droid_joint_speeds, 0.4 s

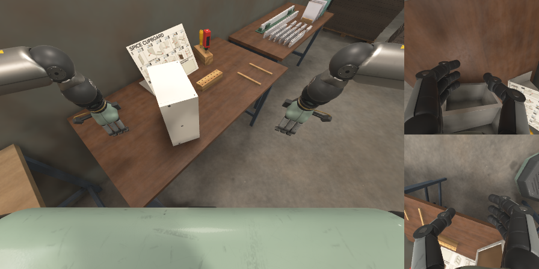R joints 119 62 -126 120 -71 -8 -9, 503 -351 204, 25 -9 -97, -86 43 -26, 63, tips 0 -41 145, 23 40 147, 0 40 147, -23 39 147. L joints 113 64 -118 120 -75 -9 -10, 495 352 197, 23 8 -97, 87 43 24, 44, tips 0 32 145, 23 -30 147, 0 -30 147, -23 -30 146. Torso joints 762. Base. Head 0 57. Camera 124 0 695, 54 0 -84, 0 -100 0

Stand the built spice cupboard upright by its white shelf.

[0.00, 0.00, 0.00, 0.00, 0.00, 0.00, 0.00, 0.50, 0.000, 0.000, 0.000, 0.000, 0.000, 0.000, 0.000, 0.000, 0.000, 0.000, 0.000, 0.000, -0.01, -0.01, 0.00, 0.00, 0.00, 0.00, 0.01, 0.65, 0.000, 0.000, 0.000, 0.000, 0.000, 0.000, 0.000, 0.000, 0.000, 0.000, 0.000, 0.000, 0.000, 0.000, 0.000, 0.000, 0.00, 0.00]
